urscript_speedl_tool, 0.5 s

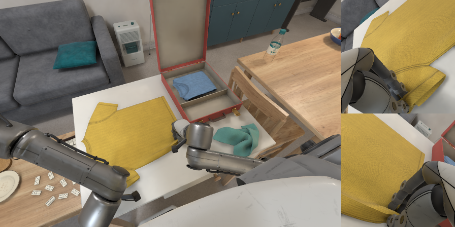R 34 665 353, -1 100 1, -39 -1 92, 6, tips 16 37 135, 25 59 136, 6 60 135, -11 57 132. L -198 665 159, 0 100 0, 38 0 -92, 2, tips 16 -38 135, 25 -55 136, 6 -58 136, -11 -57 132. Base. Head -24 53. Camera 683, 0 80 60, 100 0 0

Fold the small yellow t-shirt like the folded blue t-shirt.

speedl(in_tool([0.001, 0.002, -0.002, 0.00, 0.00, 0.00]), a=5) # right
rq_move(255) # right
set_thumb([-0.002, -0.003, 0.000]) # right
set_index([-0.001, -0.012, -0.001]) # right
set_middle([0.000, -0.015, -0.001]) # right
set_ring([0.000, -0.008, 0.000]) # right
speedl(in_tool([0.001, -0.002, 0.001, 0.00, 0.00, 0.00]), a=5) # left
rq_move(255) # left
set_thumb([0.007, -0.063, -0.028]) # left
set_index([-0.009, 0.032, -0.016]) # left
set_middle([-0.002, 0.021, -0.009]) # left
set_ring([0.000, 0.008, 0.000]) # left
set_base([0.000, 0.000, 0.000])
set_head([0.00, 0.00])
